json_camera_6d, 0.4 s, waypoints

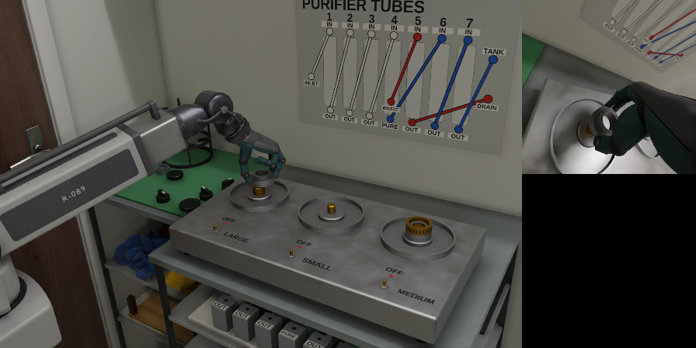R 3 2 1294, 6 90 44, 90 -24 37, 52, tips 15 12 122, 24 78 123, 6 79 123, -8 28 64, -17 31 57. Base. Camera 706, -7 -90 -44
{"arm": {"position": [0.003, 0.002, 1.294], "rotation": [-0.432, -0.371, 0.822, 0.900, -0.239, 0.365], "gripper": 0.052, "thumb": [0.015, 0.012, 0.122], "index": [0.024, 0.078, 0.123], "middle": [0.006, 0.079, 0.123], "ring": [-0.008, 0.028, 0.064], "little": [-0.017, 0.031, 0.057]}, "base": [0.000, 0.000, 0.000]}

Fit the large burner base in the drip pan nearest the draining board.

{"arm": {"position": [-0.007, 0.012, 1.298], "rotation": [-0.432, -0.371, 0.822, 0.900, -0.238, 0.365], "gripper": 0.037, "thumb": [0.016, 0.031, 0.119], "index": [0.023, 0.069, 0.122], "middle": [0.006, 0.066, 0.120], "ring": [-0.008, 0.028, 0.064], "little": [-0.017, 0.031, 0.057]}, "base": [0.000, 0.000, 0.000]}
